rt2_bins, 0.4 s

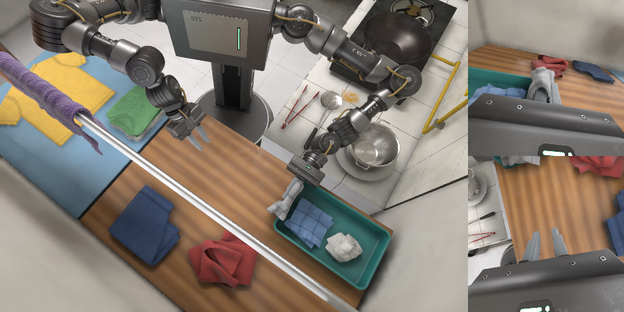R 500 39 948, 23 47 -85, 90 -44 0, 24. L 599 332 900, 89 -43 -13, -44 -90 0, 2. Base. Camera 841 224 1751, -37 -9 -93, -22 98 -1

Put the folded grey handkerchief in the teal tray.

0 128 128 128 128 128 128 200 139 151 123 129 130 132 255 128 128 128
